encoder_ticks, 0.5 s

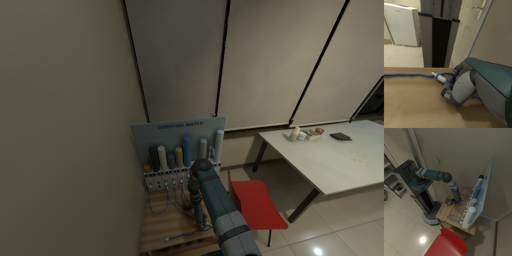R joints -6 80 85 61 -136, 373 -1 802, -23 -45 -86, -88 47 -1, 0, tips 19 40 104, 19 56 106, 6 44 66. Torso joints 802. Camera 28 156 1775, 83 -16 -54, -19 -98 0
1978,2958,3014,2744,506,0,19,40,104,19,56,106,6,44,66,802

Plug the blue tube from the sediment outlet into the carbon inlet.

1927,2795,3177,2666,810,0,18,47,101,20,48,103,6,45,63,802
